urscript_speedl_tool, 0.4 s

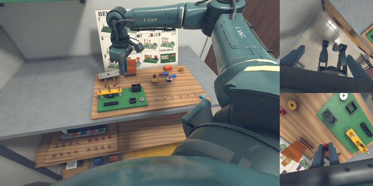R -71 338 463, 0 100 0, -34 0 -94, 13. L -360 101 68, 0 100 0, 76 0 65, 110. Base. Head -40 46. Camera 441, 0 72 70, 100 0 0

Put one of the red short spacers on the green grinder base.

speedl(in_tool([-0.080, 0.147, -0.041, 0.01, 0.00, -0.65]), a=5) # right
rq_move(233) # right
speedl(in_tool([0.000, 0.000, 0.000, 0.00, 0.00, 0.00]), a=5) # left
rq_move(0) # left
set_base([0.000, 0.000, 0.000])
set_head([0.00, 0.00])
